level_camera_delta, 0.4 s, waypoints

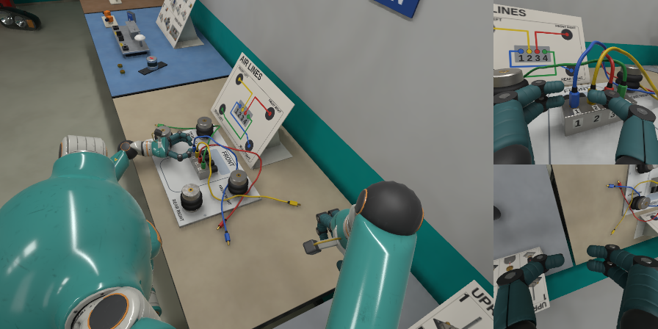R 194 523 311, 2 95 31, -31 -29 91, 30, tips 0 -24 130, 12 23 131, -12 23 131. L -154 807 912, 99 -2 14, 14 2 -99, 30, tips 0 24 130, 12 -23 131, -12 -23 131. Base. Camera 1668, 4 70 71, 100 -6 0

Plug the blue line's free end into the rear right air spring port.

R447506575487543511499t500500500i500500500m500500500 L456458491500501503500t500501500i500500500m500500500 B500500500
